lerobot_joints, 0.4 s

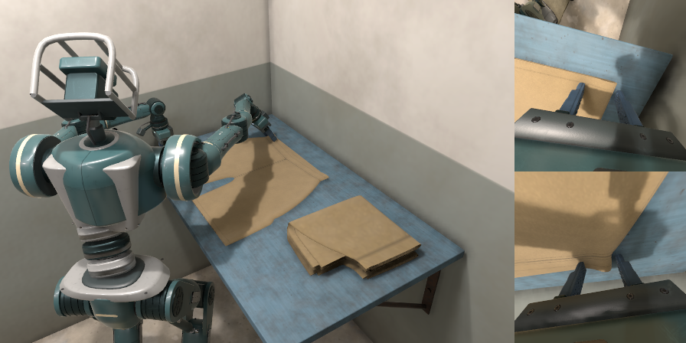R joints 82 18 -92 24 -120 71 -113, 697 -386 18, 25 -46 -85, 81 58 -7, 55. L joints 81 9 -85 61 83 -89 -3, 547 30 14, -4 -3 -100, 82 58 -5, 55. Torso joints 304. Base. Camera -909 -541 917, 82 11 -56, 10 -99 -5
{"right_j1.pos": 82.2, "right_j2.pos": 17.6, "right_j3.pos": -91.6, "right_j4.pos": 23.9, "right_j5.pos": -119.9, "right_j6.pos": 71.3, "right_j7.pos": -112.9, "right_grip.pos": 50, "left_j1.pos": 80.6, "left_j2.pos": 9.4, "left_j3.pos": -84.7, "left_j4.pos": 61.5, "left_j5.pos": 83.1, "left_j6.pos": -89.0, "left_j7.pos": -3.2, "left_grip.pos": 50, "t1.pos": 304.4, "forward.pos": 0.0, "left.pos": 0.0, "turn_left.pos": 0.0}

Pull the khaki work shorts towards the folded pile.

{"right_j1.pos": 82.2, "right_j2.pos": 20.2, "right_j3.pos": -91.9, "right_j4.pos": 28.4, "right_j5.pos": -120.3, "right_j6.pos": 72.0, "right_j7.pos": -110.9, "right_grip.pos": 37, "left_j1.pos": 80.3, "left_j2.pos": 9.7, "left_j3.pos": -84.8, "left_j4.pos": 62.9, "left_j5.pos": 82.9, "left_j6.pos": -88.9, "left_j7.pos": -2.0, "left_grip.pos": 37, "t1.pos": 304.0, "forward.pos": -0.1, "left.pos": -0.1, "turn_left.pos": 0.0}
